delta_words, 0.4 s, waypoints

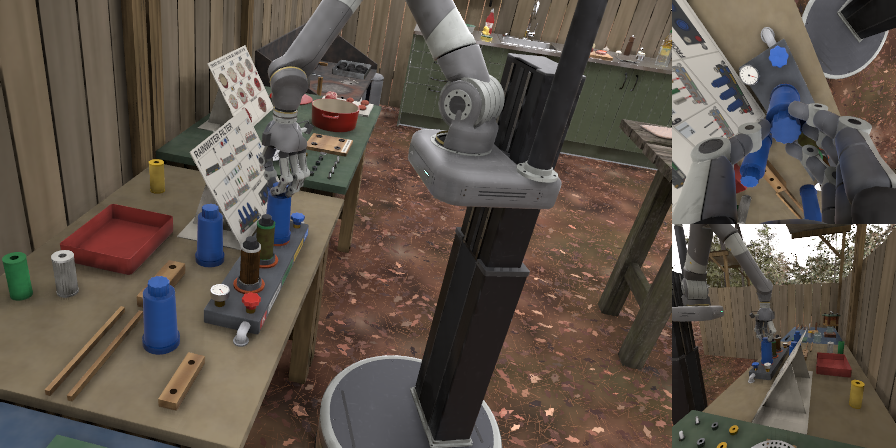R -76 605 1282, 0 100 0, 73 0 -68, 42, tips 0 -30 176, 30 14 174, 0 36 179, -30 14 174. Base. Camera 813, 6 48 87, 99 -12 0

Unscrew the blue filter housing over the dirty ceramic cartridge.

R right 2 away 1 cw 49 open 16t500489500i500523504m500504499r500523504
